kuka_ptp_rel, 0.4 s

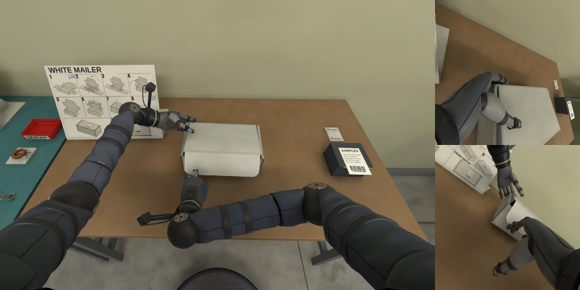R joints 45 5 -100 102 -11 -101 100, 408 83 866, 31 -1 -95, 95 -5 31, 93, tips 15 -9 124, 23 100 126, 6 97 126, -10 41 66, -21 39 60. L joints 42 18 -25 54 79 -66 35, 645 91 927, -27 -90 -33, -84 6 54, 91, tips 15 5 124, 24 -98 125, 7 -104 125, -12 -113 119, -38 -123 85. Torso joints 778. Base. Head 0 52. Camera 125 0 1482, 62 0 -79, 0 -100 0

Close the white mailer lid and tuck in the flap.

R: PTP_REL {A1 1.76, A2 0.31, A3 1.83, A4 2.13, A5 0.35, A6 -1.33, A7 -2.07}
R: GRIP(95.9)
R: SET_middle({middle_x 0.3, middle_y 3.1, middle_z -0.7})
L: PTP_REL {A1 3.80, A2 -1.01, A3 -1.04, A4 -4.97, A5 -0.05, A6 -4.18, A7 3.76}
L: GRIP(87.9)
L: SET_ring({ring_x -1.7, ring_y 6.7, ring_z 2.3})
